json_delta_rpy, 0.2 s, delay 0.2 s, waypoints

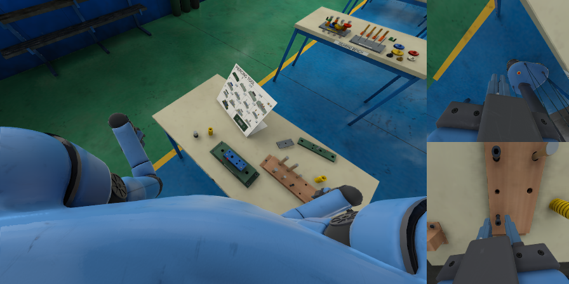R 258 -504 59, 0 0 -100, 89 -46 0, 31. L 395 479 145, 0 0 -100, -2 -100 0, 5. Base. Camera 94 11 875, 46 8 -88, 16 -99 0

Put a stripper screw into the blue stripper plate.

{"right": {"position": {"x": 0.4, "y": 0.3, "z": -2.0}, "rotation": {"roll": -0.1, "pitch": 0.2, "yaw": -0.4}, "grip": 0.06}, "left": {"position": {"x": 0.0, "y": -0.1, "z": 0.0}, "grip": 0.08}, "base": {"forward": 0.2, "left": 0.3, "turn_left": 0.0}}
